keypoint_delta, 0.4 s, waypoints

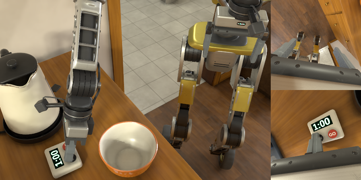R -175 631 370, -24 88 -40, -29 33 90, 0. L 241 446 557, 0 100 0, -98 0 19, 110. Camera 675, 0 72 69, 100 0 0

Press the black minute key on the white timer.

R492480514500501500500501500 L500500500
